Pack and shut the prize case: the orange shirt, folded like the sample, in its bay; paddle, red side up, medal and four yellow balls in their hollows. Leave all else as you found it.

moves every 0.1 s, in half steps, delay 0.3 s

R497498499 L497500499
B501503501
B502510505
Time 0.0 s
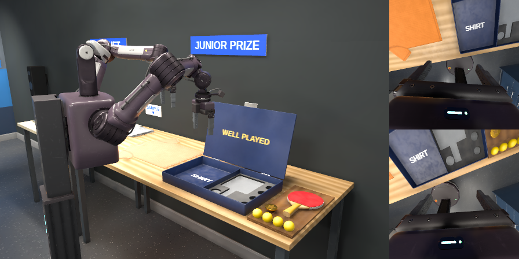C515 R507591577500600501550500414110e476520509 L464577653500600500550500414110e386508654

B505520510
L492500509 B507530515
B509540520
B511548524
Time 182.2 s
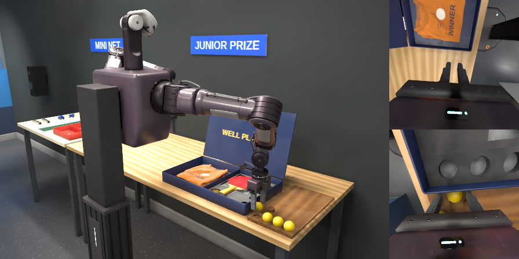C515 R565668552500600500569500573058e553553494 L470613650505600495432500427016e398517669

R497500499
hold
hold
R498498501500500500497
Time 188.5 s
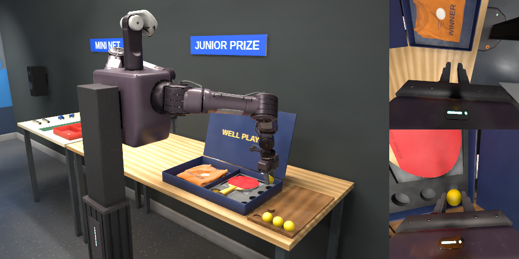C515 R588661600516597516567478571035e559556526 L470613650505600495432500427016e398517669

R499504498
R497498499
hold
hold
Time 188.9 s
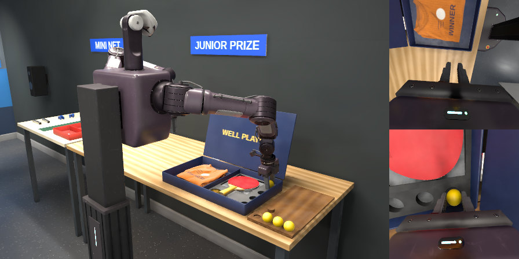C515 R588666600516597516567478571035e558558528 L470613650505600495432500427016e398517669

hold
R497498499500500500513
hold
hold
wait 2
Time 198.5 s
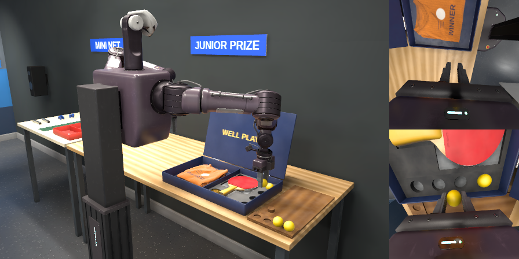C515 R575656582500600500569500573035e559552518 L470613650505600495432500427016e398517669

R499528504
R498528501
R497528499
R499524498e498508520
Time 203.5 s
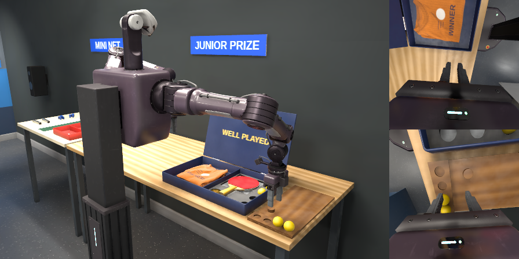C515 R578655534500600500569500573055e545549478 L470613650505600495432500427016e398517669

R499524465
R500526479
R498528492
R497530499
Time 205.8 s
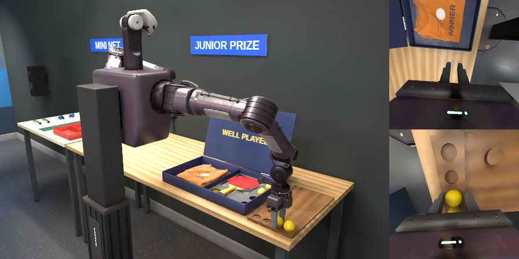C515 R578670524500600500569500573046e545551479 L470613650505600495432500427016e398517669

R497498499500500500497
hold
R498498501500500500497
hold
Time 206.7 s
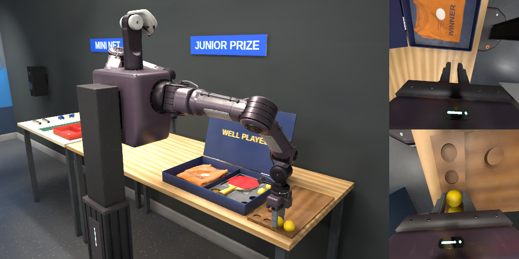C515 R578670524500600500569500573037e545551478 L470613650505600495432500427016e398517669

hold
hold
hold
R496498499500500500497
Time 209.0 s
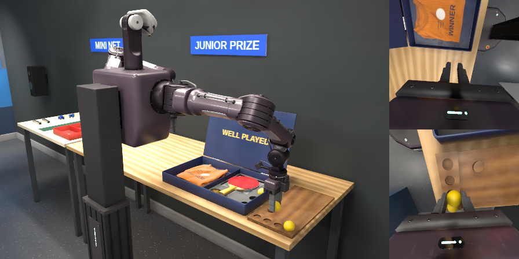C515 R576656531500600500569500573034e543549476 L470613650505600495432500427016e398517669

R484498547e524496534 Le504500499
R482498548
R484496549
R481498550
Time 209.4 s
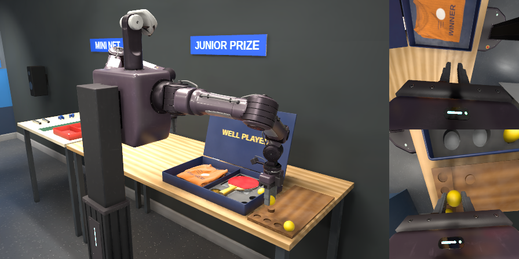C515 R572656542499600500569500573034e548549482 L470613650505600496432500427016e398517669

R483498552
R482498550
R482498548
R483498545
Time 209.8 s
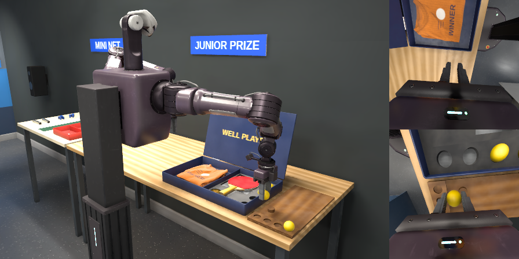C515 R569655553500600500569500573034e552549491 L470613650505600495432500427016e398517669

R484498543
R484500541
R486504540
R488512540e512504549
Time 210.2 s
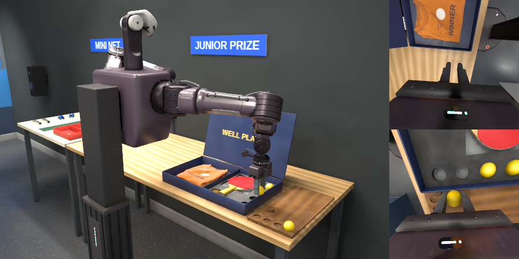C515 R566655563500600500569500573034e556550499 L470613650505600495432500427016e398517669

R486520536e510506549
R489524525
R494528513
R497528505
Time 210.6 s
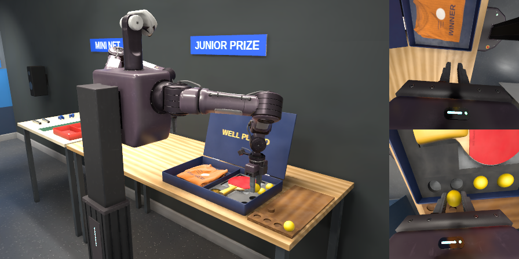C515 R564658572500600500569501573034e558551508 L470613650505600495432500427016e398516669

R498526501
R497526499
R497524499
R497514499
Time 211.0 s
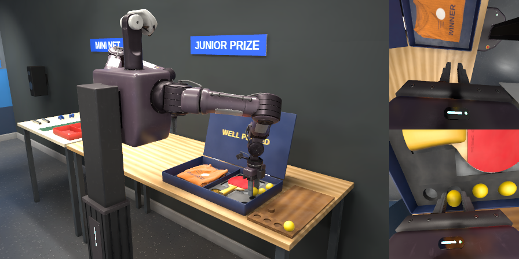C515 R563665574500600500569501573034e558554512 L470613650505600495432500427016e398516669

hold
hold
hold
hold
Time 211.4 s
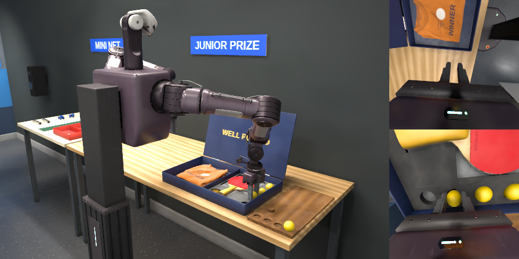C515 R563668574500600500569500573034e558556513 L470613650505600495432500427016e398516669

R500498500
R502498499
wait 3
R497498499499500498513
hold
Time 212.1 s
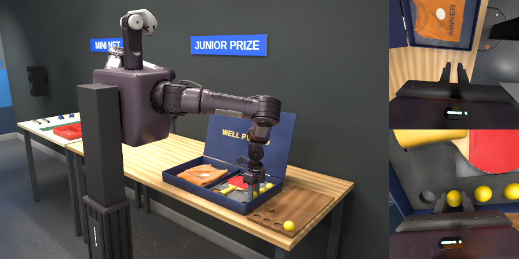C515 R564668574500600500569500573034e558556513 L470613650505600495432500427016e398516669

hold
hold
R498498501
hold
hold
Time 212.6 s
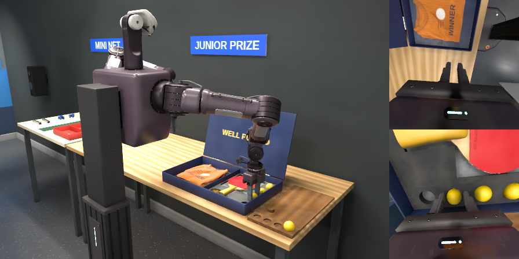C515 R564668574500600499569500573047e558556513 L470613650505600495432500427016e398516669

hold
R497486499
R497472499
R499466498
R497468499
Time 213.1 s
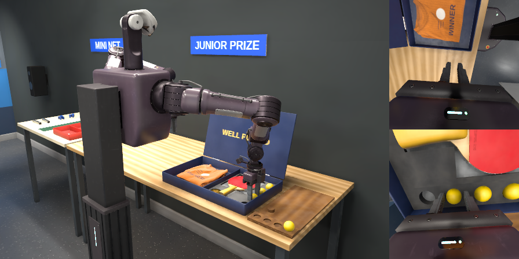C515 R563668574500600499569500573047e558555513 L470613650505600495432500427016e398516669

R499470496
R501472489501500502508
R507472477
R514474464
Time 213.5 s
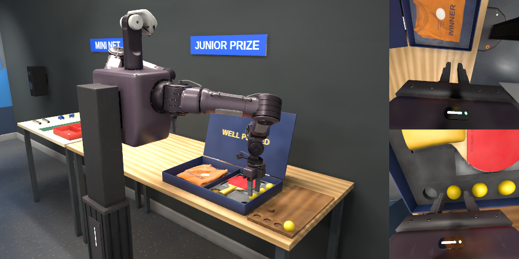C515 R564661574501600500569500573047e558553510 L470613650505600495432500427016e398516669

R515482455
R516490453
R516494453
R516498453
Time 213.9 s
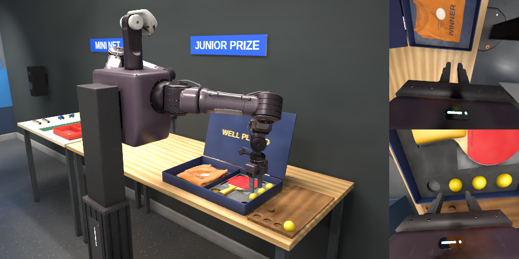C515 R566656568500600500569500573055e556550502 L470613650505600495432500427016e398516669

R518500452
R518498450
R517498448
R519498448
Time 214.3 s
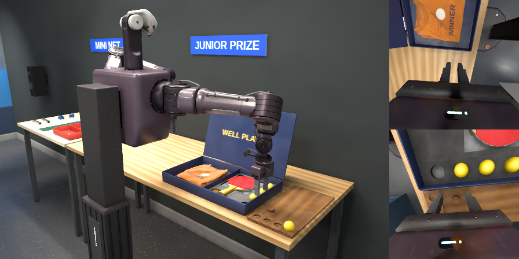C515 R570655558500600500569500573055e553550493 L470613650505600495432500427016e398516669

R519498448
R519498448
R519498448
R519498448
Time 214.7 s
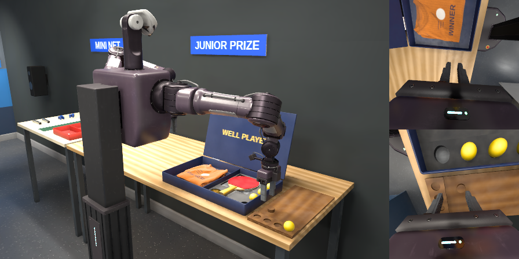C515 R575655546500600500569500573055e549549485 L470613650505600495432500427016e398516669

R517498448499500498500
R518498450
R516498453
R515500455
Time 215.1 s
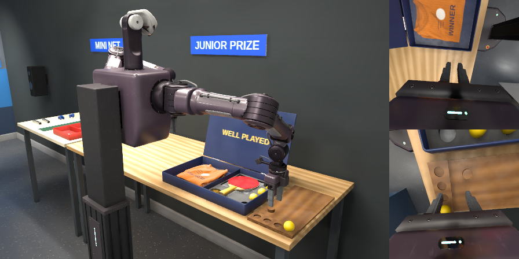C515 R579655535500600500569500573055e545549478 L470613650505600495432500427016e398516669

R516504453
R516510453
R514518458
R510524467
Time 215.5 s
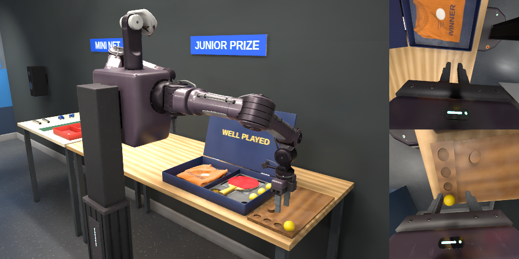C515 R583655524500600500569500573055e542548474 L470613650505600495432500427016e398516669

R505526482
R500528494
R497530499
R498530501
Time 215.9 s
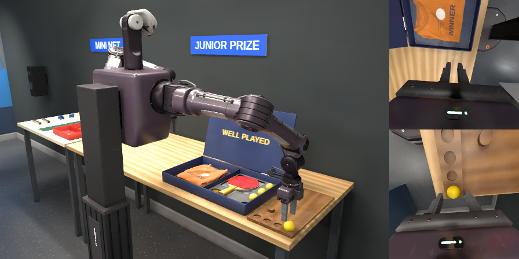C515 R586660516500600500569500573055e541549474 L470613650505600495432500427016e398516669

R498528501
R498526501
R496516499
hold
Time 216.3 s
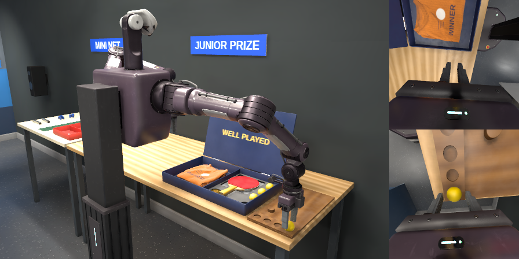C515 R587667515500600500569500573055e544550477 L470613650505600495432500427016e398516669

hold
hold
R497498499500500500497
hold
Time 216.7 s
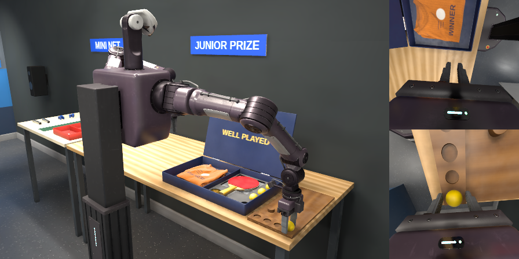C515 R586670516500600500569500573055e545551478 L470613650505600495432500427016e398516669

R498498501
hold
hold
R497496499500500500497
hold
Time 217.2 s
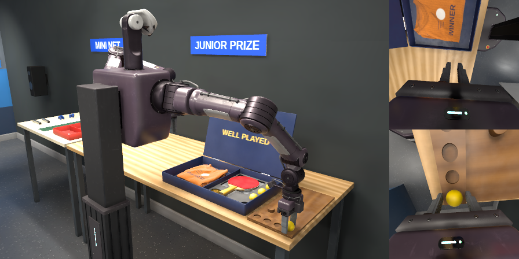C515 R586670516500600500569500573052e545551478 L470613650505600495432500427016e398516669

R498498501500500500497
hold
R497498499500500500497
R497498499
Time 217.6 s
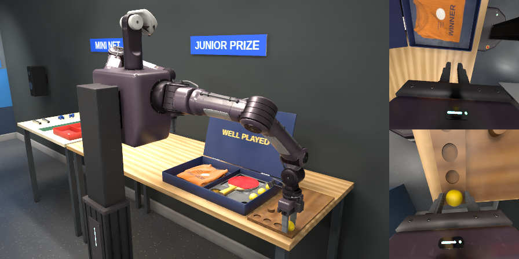C515 R587670515500600500569500573046e545551478 L470613650505600495432500427016e398516669

R496498499500500500497
hold
R498498501499500498497
hold
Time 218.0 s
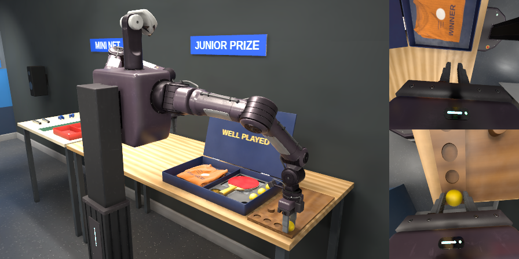C515 R587670515500600500569500573040e545551478 L470613650505600495432500427016e398516669

R497498499502500499497
hold
R497498499500500500500
R498498501500500500497
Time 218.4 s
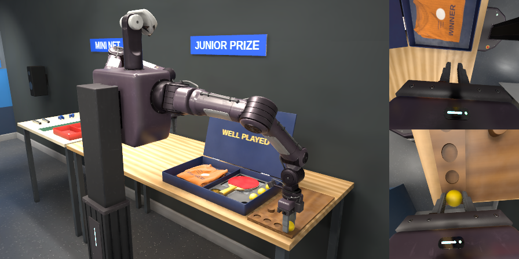C515 R587670516500600500569500573038e544551478 L470613650505600495432500427016e398516669

hold
hold
R496498501500500500497
hold
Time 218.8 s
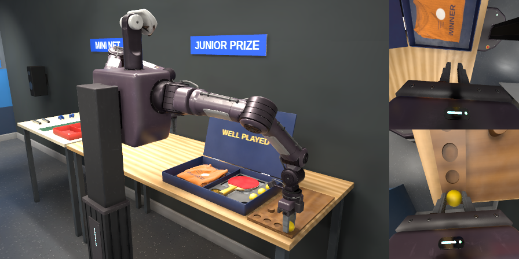C515 R587670515500600500569500573036e545551478 L470613650505600495432500427016e398516669

hold
R497496499
hold
R497486499
R498474501
R498468501
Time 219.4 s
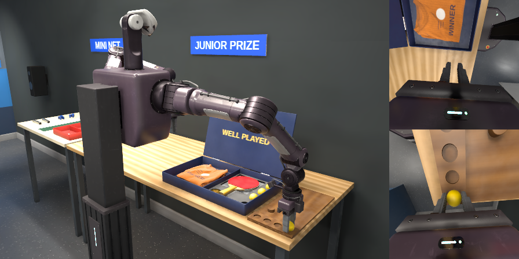C515 R586670515500600500569500573035e544551478 L470613650505600495432500427016e398516669

R498468501
R496470499
R495468504
R489468512
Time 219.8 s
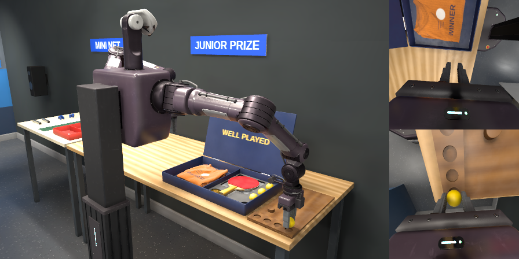C515 R586664515500600500569500573035e542549475 L470613650505600495432500427016e398516669

R481470521
R474474529
R471480535
R472490536
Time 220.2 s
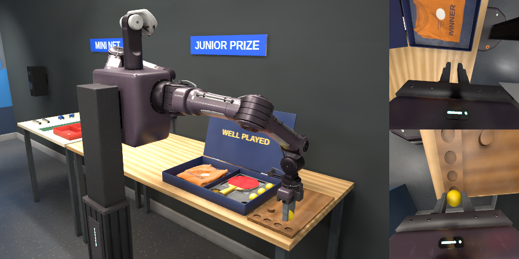C515 R585658518500600500569500573035e540548473 L470613650505600495432500427016e398516669

R469496535
R467498536
R468498538
R467498540
